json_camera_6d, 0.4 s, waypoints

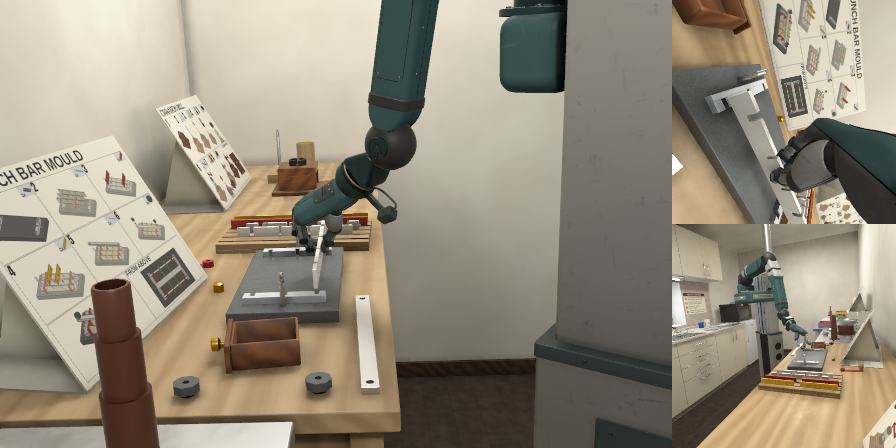R -27 37 1159, 3 67 74, -100 3 1, 0, tips 15 40 125, 21 55 125, 4 55 126. Base. Camera 412, -5 -96 -26
{"arm": {"position": [-0.027, 0.037, 1.159], "rotation": [0.016, 0.739, -0.674, -0.999, 0.031, 0.010], "gripper": 0.000, "thumb": [0.015, 0.040, 0.125], "index": [0.021, 0.055, 0.125], "middle": [0.004, 0.055, 0.126]}, "base": [0.000, 0.000, 0.000]}

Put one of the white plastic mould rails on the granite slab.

{"arm": {"position": [-0.027, 0.040, 1.160], "rotation": [0.016, 0.739, -0.674, -0.999, 0.030, 0.010], "gripper": 0.000, "thumb": [0.016, 0.061, 0.116], "index": [0.020, 0.042, 0.120], "middle": [0.004, 0.047, 0.122]}, "base": [0.000, 0.000, 0.000]}
